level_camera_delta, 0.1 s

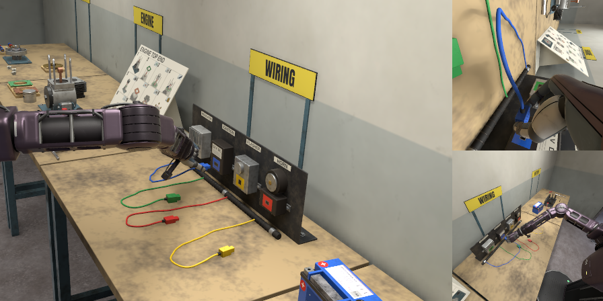R -41 609 1392, 66 64 38, -50 0 87, 12, tips 12 22 104, 13 55 105, 6 38 52, -8 35 47, -18 35 42. Base. Camera 1468, 2 37 93, 100 -6 0

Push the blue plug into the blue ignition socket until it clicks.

R506500503498496500488t501515495i502485495m500500500r500499501l500500500
